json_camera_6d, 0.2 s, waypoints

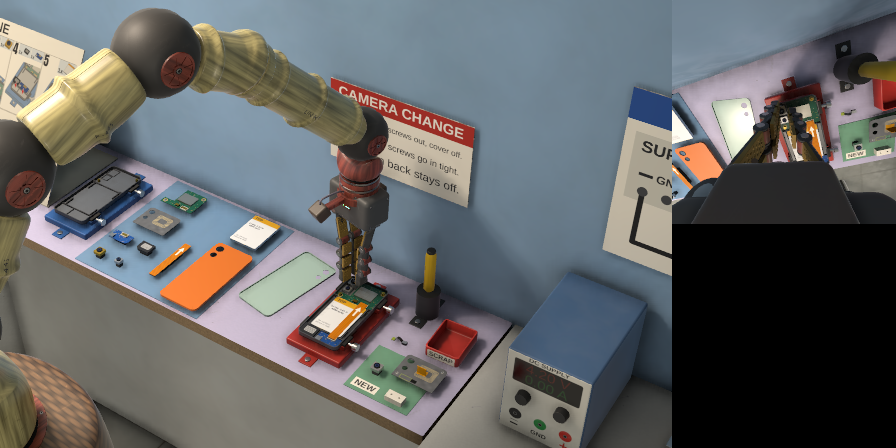R 34 78 1862, -2 77 63, 66 48 -57, 13. Camera 1280, 0 -78 -62
{"arm": {"position": [0.034, 0.078, 1.862], "rotation": [0.751, -0.409, 0.518, 0.660, 0.484, -0.574], "gripper": 0.013}}

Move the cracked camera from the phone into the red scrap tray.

{"arm": {"position": [0.031, 0.076, 1.864], "rotation": [0.751, -0.409, 0.518, 0.660, 0.488, -0.572], "gripper": 0.013}}
